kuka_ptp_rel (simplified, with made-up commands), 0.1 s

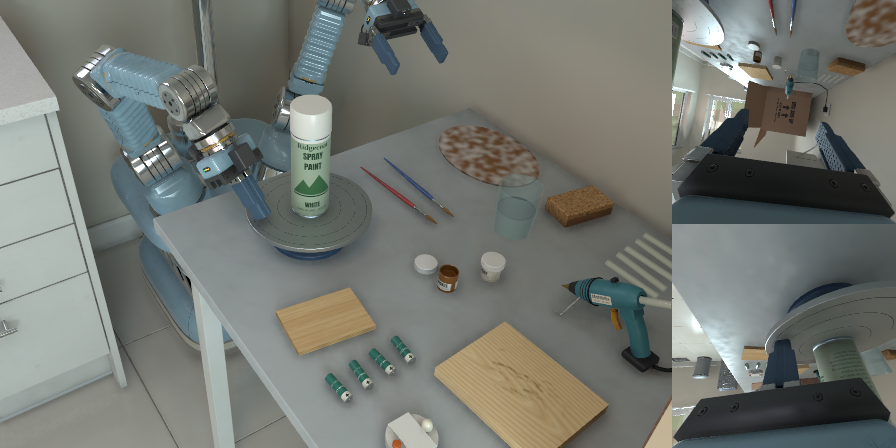R joints 3 18 19 65 -18 66 -12, 624 -209 831, 56 24 -79, -39 92 0, 0. L joints -28 3 4 77 -46 50 28, 566 154 992, 91 -8 -41, 9 100 1, 94. Torso joints 171. Camera 1430 -622 1559, -63 44 -64, 55 83 3

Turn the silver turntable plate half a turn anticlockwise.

R: PTP_REL {A1 -0.20, A2 1.88, A3 0.12, A4 -3.10, A5 0.23, A6 1.73, A7 -0.97}
R: GRIP(0.3)
